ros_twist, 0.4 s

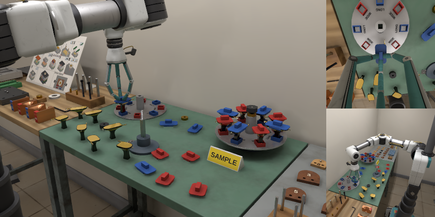R 548 124 80, 3 0 -100, -54 -84 -1, 8, tips 0 -10 199, 11 7 200, -7 5 199. Base. Camera -134 -880 496, 63 69 -36, 73 -68 -3

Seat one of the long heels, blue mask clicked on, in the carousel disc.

twist: {linear: {x: 0.001, y: 0.002, z: -0.024}, angular: {x: 0.00, y: 0.00, z: 0.00}}
gripper: {position: 0.000}
thumb: {thumb_x: 0.000, thumb_y: 0.004, thumb_z: -0.002}
index: {index_x: -0.004, index_y: -0.003, index_z: -0.002}
middle: {middle_x: 0.005, middle_y: -0.005, middle_z: -0.002}
cmd_vel: {linear: {x: 0.000, y: 0.000}, angular: {z: 0.000}}
